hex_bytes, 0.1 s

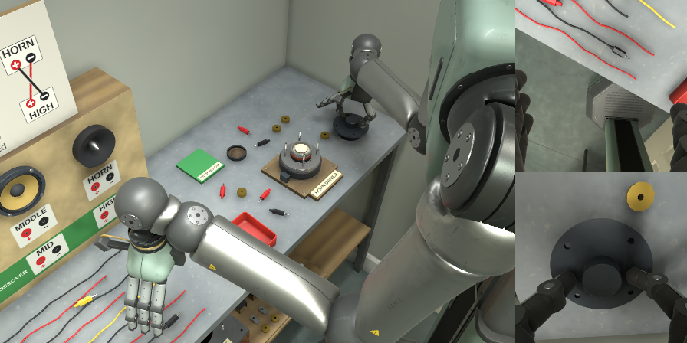R 284 947 1122, 0 100 1, -76 -1 66, 46, tips 0 -33 145, 23 102 130, 0 31 146, -23 99 132. L -160 800 478, 0 100 0, 25 0 97, 126, tips 0 76 145, 23 -74 147, 0 -74 147, -23 -74 147. Base. Camera 1001, 1 72 69, 100 -1 0

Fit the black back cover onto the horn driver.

800800800800800800AA48008218008008008008007DE800800800800800800800800800800000800800800800800800800800800800800800800800800
